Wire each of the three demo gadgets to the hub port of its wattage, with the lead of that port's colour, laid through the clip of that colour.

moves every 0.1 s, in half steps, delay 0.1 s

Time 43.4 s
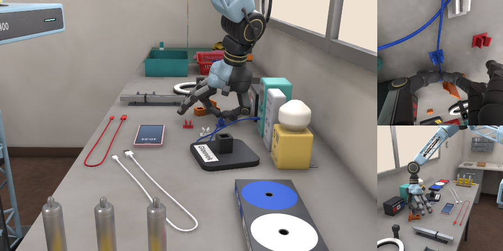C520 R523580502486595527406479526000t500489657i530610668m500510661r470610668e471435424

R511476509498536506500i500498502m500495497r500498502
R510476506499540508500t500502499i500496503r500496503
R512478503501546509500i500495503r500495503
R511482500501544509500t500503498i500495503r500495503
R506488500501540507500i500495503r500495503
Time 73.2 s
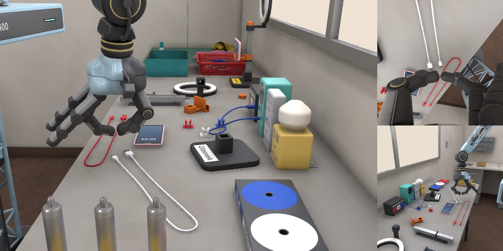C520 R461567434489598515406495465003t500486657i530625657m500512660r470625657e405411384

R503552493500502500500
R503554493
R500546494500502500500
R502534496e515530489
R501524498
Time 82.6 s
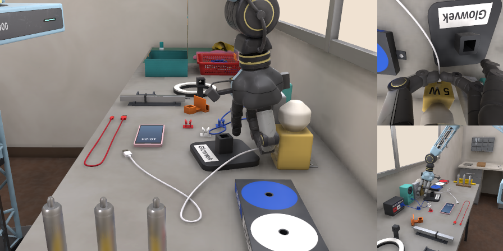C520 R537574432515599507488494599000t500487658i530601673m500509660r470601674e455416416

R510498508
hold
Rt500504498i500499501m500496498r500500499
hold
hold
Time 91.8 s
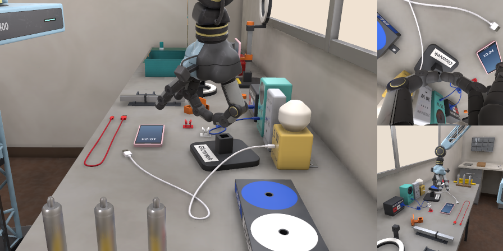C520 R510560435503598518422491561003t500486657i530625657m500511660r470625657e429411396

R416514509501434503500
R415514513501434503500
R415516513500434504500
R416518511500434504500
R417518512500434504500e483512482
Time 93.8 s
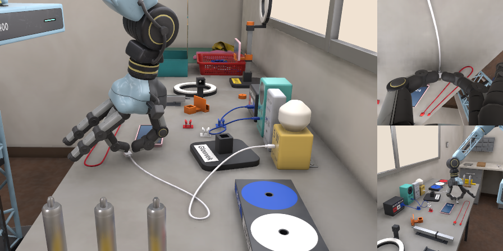C520 R468579437480597510412486455004t500486658i530625657m500512660r470625657e418430378

R500520500
hold
R498506499
hold
Rt500498503
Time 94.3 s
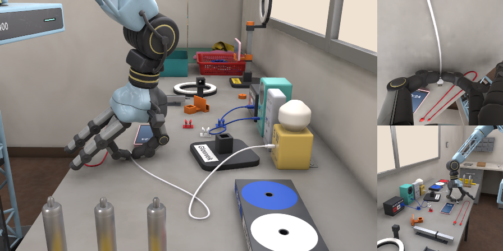C520 R468583437480598510412487455003t500487656i530625657m500512660r470625657e419433378

hold
hold
R497502501t500497504
R495500502
R494502504t500497504
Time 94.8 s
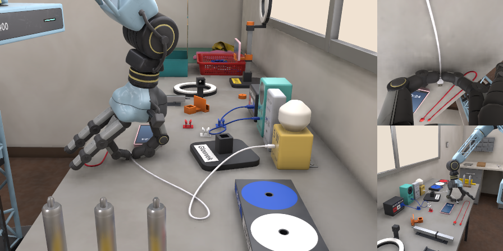C520 R468582437481598509412487455003t500487657i530625657m500512660r470625657e419433378

R493506508
R493506506
hold
Rt500496504
hold
Rt500499502m500498500
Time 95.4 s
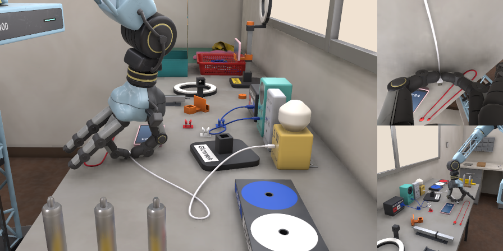C520 R467582438481598509411487456003t500487657i530625657m500512660r470625657e419432378

Rt500503501m500495500
Rt500504501
Rm500496500
Rt500499500i500499501m500497498r500499501
Rt500501498i500493506m500494496r500493506
hold
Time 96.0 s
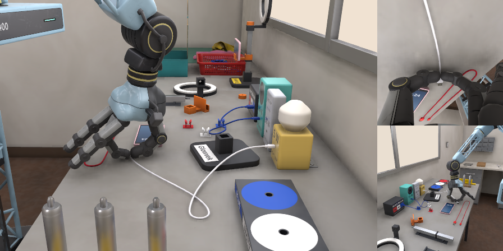C520 R467582438481598509411487455000t500488658i530625657m500511661r470625657e419432378

R497502501t500502499i500492506r500493506
R497490501i500492506m500495498r500492506
R499476502i500492506r500492506
R500464500i500492505m500497499r500492505
R500462500t500502499i500492505m500498499
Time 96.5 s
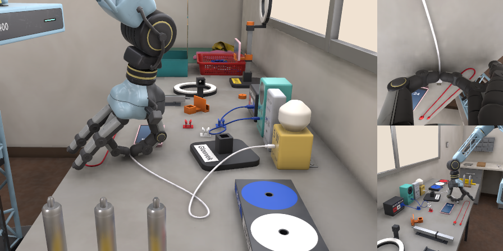C520 R467580438480598509412486455000t500487657i530613666m500509660r470614666e419430378

R500476500i500496502
R500490500i500501500
Rr500501500
hold
R502500501502502501500
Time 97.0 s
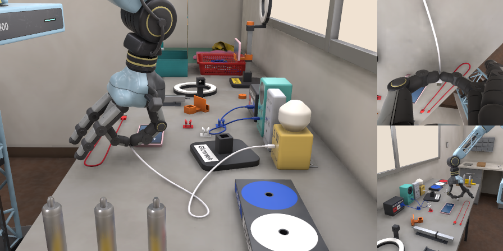C520 R467575438480598509412486455000t500487657i530609669m500509660r470609669e416426380

R519490506502506501500i500501499r500501499
R539478510500512500500e514500508
R563466515497520501500e524494514
R580462522499528502500e534496518
R589468532499530502500e547502523
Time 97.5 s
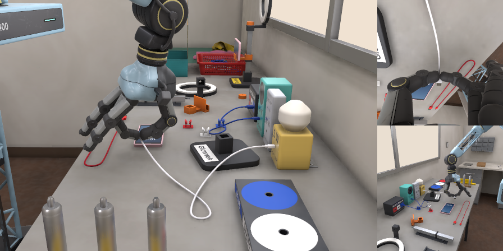C520 R474571440480597511408486463000t500487657i530610668m500509660r470610668e419426381

R592480540499530502500i500499500r500499501
R591492548499530502500i500498501m500497499r500497502
R586500553502530501500t500503499i500496502r500496503
R575506565502530501500i500495503m500496498r500496502
R561510577500530500500i500494504r500496502
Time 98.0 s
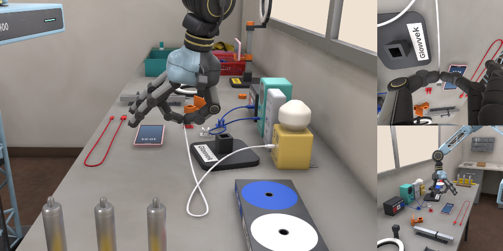C520 R498566451482597516402483490000t500487657i530608669m500509660r470609669e434428388

R547518586500528500500i500495503r500497502e562512543
R533522587500524500500i500496502r500495503e557514541
R520524573500516500500t500503498e548514535
R513524559501508498500i500498501r500498501
R509522547501504498500r500499500
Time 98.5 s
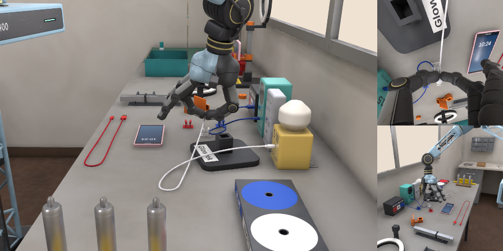C520 R509571472484597520403482513000t500487658i530601673m500509660r470602673e451432399

R504520538
R502514522r500498500
hold
hold
hold
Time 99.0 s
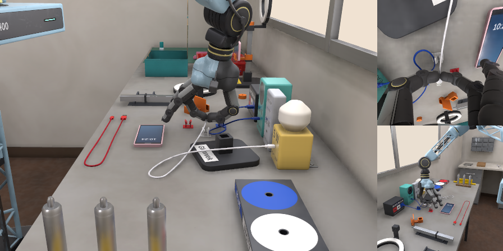C520 R511575480485597520403482515000t500487658i530600673m500509660r470600673e456435404

R498502499502488501500
R498506499504476500500
R496510498506470500500
R496512498507468503500
R498516499511474505500
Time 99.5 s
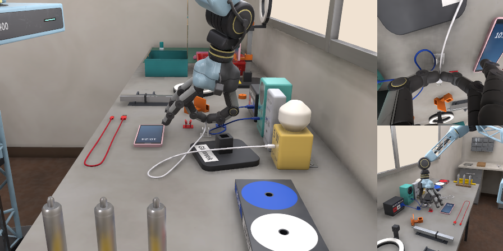C520 R510576479482596521402482500000t500487658i530600674m500509660r470599673e456438402

R500518500513484505500
R501514498511494505500
R503510499507500503500
hold
hold
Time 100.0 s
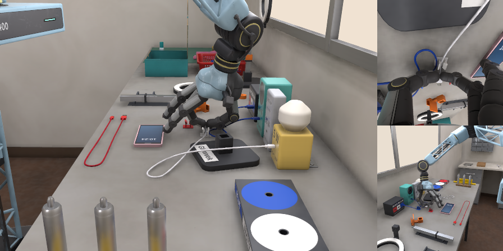C520 R510580479476593527403479485000t500487658i530600674m500509660r470599673e456449397

hold
hold
R495494513501510498500
R488490525499520497500
R486486533500526496500e493470506
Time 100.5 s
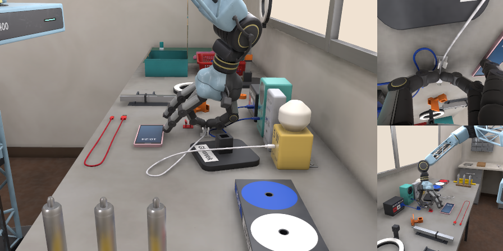C520 R510579481478593528403480491000t500487658i530600674m500509660r470599673e456449397

R489488537500530496500e494468508
R492488540500532496500e498462514
R494490545500534496500
R500492548499536497500
R507492546499536502500
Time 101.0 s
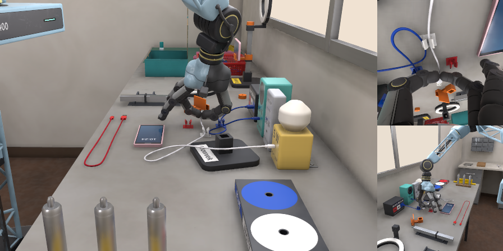C520 R508576493491594532404484523000t500487658i530600674m500509660r470599673e457436404

R516488545498544506500
R525484545496552509500
R532480543494556508500
R538478539494558508500
R538480533497556507500
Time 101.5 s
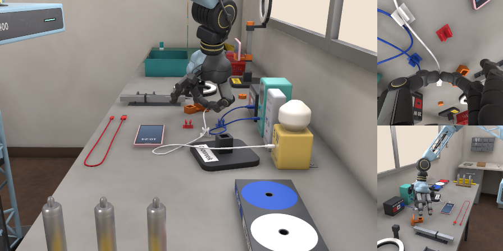C520 R514573504499595530423480560000t500487658i530600674m500509660r470599673e463426418

R536486528498552506500
R535490521497546503500
R532494517495544502500e513464574
R529500514492544499500e513466579
R530506512488544497500e515468590
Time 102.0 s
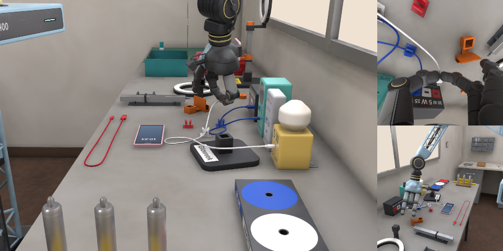C520 R523570510508596525458480589000t500487658i530600674m500509660r470599673e467415437

R527510513486542497500e517472602
R526512511484538496500e516476604
R524512505484532496500e514482603
R523510503486526497500e510484601
R514508503490516498500e505490573
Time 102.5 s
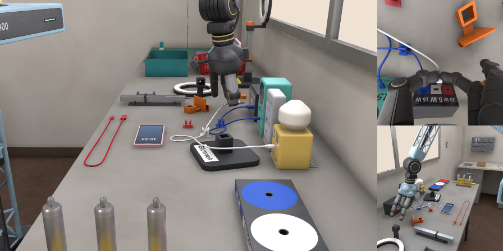C520 R531573511517598509491492599000t500487658i530600674m500509660r470599673e471409461

Re501494535
hold
hold
hold
hold
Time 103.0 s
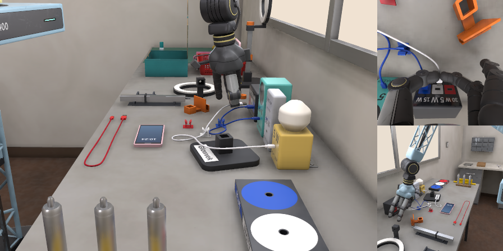C520 R532574512518598505496495600000t500487658i530600674m500509660r470599673e472407470

hold
R504498495
R508498490
R506498492
hold
hold
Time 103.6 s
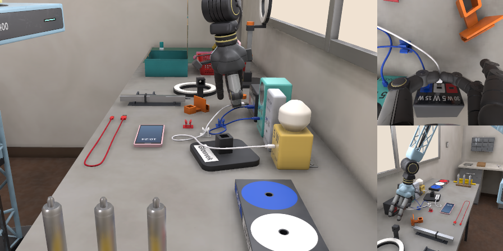C520 R533574510518598505496495600000t500487658i530600674m500509660r470599673e472408469

hold
R506498500
R513496501
R511496500
R506500500
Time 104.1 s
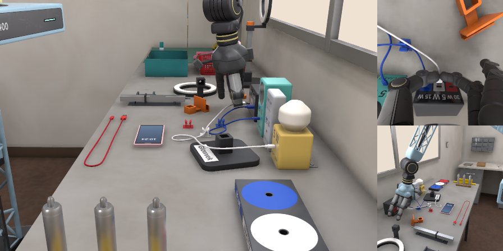C520 R534573511518598505495496600000t500487658i530600674m500509660r470599673e472408468

R504502502
R504502502
R504500500
R504500500
R504500500
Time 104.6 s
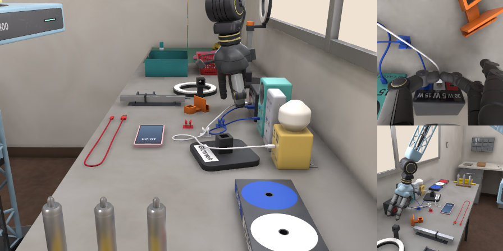C520 R535574511518598505496495600000t500487658i530600674m500509660r470599673e473409468

hold
R502498501
hold
hold
hold
